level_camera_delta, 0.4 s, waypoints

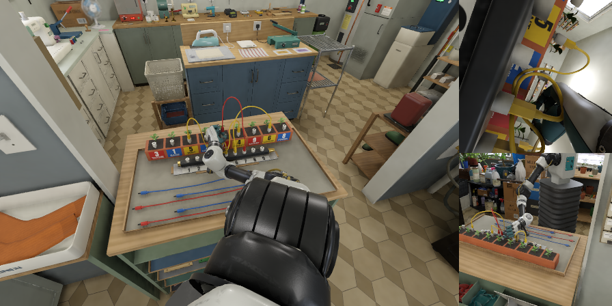R -31 591 731, 59 20 79, -77 -16 62, 0, tips 15 39 106, 19 51 109, 7 45 63, -10 43 56, -22 41 51. Base. Head -66 45. Camera 704, 0 71 70, 100 0 0

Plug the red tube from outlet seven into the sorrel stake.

R500506499500500500501t506522484i505479481m500500500r500500500l500500500
